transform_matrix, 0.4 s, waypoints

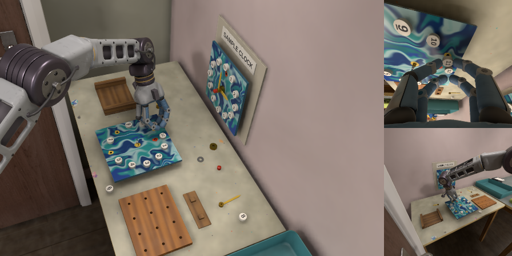R 904 350 871, 10 -37 -92, 97 26 0, 18, tips 18 -17 146, 18 17 146, -18 9 144, -18 -9 144. Base. Camera 630 -412 1723, 32 60 -73, 91 -40 7
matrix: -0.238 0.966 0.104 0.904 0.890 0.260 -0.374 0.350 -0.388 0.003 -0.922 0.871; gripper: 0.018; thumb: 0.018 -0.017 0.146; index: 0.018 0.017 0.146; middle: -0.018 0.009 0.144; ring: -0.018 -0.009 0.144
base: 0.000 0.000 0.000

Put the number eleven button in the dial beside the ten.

matrix: -0.188 0.979 0.080 0.904 0.904 0.204 -0.375 0.349 -0.383 0.002 -0.924 0.883; gripper: 0.003; thumb: 0.018 -0.012 0.145; index: 0.018 0.010 0.144; ring: -0.018 -0.008 0.144
